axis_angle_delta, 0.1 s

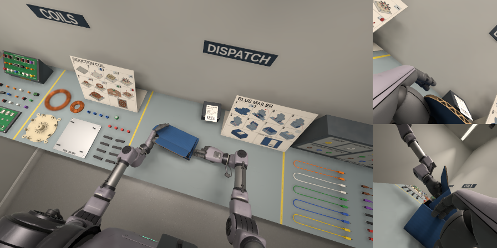R 366 -30 916, 3 62 -78, 1 78 62, 73, tips 15 3 125, 24 87 126, 5 95 127, -11 40 66, -27 38 60. L 416 179 998, 45 -86 -22, -89 -46 -1, 96, tips 15 12 123, 26 -106 124, 5 -107 125, -11 -39 64, -27 -38 60. Base. Camera 214 15 1787, 35 10 -93, 28 -96 0

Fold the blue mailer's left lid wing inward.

right position: -0.3 0.6 -1.0; rotation: -0.93 0.36 0.05 2.6; gripper: 6.9; thumb: 0.0 0.0 -0.1; index: 0.0 0.3 0.0; middle: 0.0 -1.2 0.1; ring: 0.0 0.0 0.0; little: 0.0 0.0 0.0
left position: 1.4 2.6 0.1; rotation: -0.98 0.14 -0.12 1.9; thumb: 0.1 0.0 0.0; index: 0.0 0.0 0.0; middle: 0.0 0.0 0.0; ring: 0.0 -0.2 0.4; little: 0.0 0.0 0.0
base: 0.0 0.0 0.1
